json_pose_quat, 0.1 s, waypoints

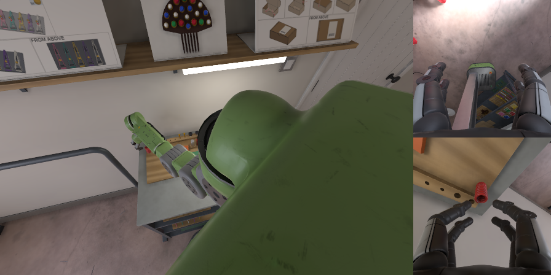R 677 -349 912, 29 -7 -95, 24 97 0, 37, tips 18 -26 147, 18 27 146, -18 26 147, -18 -26 147. L 48 571 1059, 0 -1 -100, 100 -9 0, 126, tips 18 74 147, 18 -74 147, -18 -74 147, -18 74 147. Base. Head -60 52. Camera 70 -65 1662, 31 -54 -78, -87 -50 0
{"right": {"position": [0.677, -0.349, 0.912], "rotation": [0.149, 0.119, 0.981, -0.019], "gripper": 0.037, "thumb": [0.018, -0.026, 0.147], "index": [0.018, 0.027, 0.146], "middle": [-0.018, 0.026, 0.147], "ring": [-0.018, -0.026, 0.147]}, "left": {"position": [0.048, 0.571, 1.059], "rotation": [0.001, 0.739, 0.674, -0.003], "gripper": 0.126, "thumb": [0.018, 0.074, 0.147], "index": [0.018, -0.074, 0.147], "middle": [-0.018, -0.074, 0.147], "ring": [-0.018, 0.074, 0.147]}, "base": [0.000, 0.000, 0.000], "head": [-1.049, 0.901]}

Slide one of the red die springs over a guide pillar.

{"right": {"position": [0.677, -0.349, 0.897], "rotation": [0.149, 0.114, 0.982, -0.017], "middle": [-0.018, 0.026, 0.146]}, "left": {"position": [0.048, 0.570, 1.059], "rotation": [0.002, 0.742, 0.670, 0.000]}, "base": [0.001, 0.000, 0.001], "head": [-1.051, 0.901]}
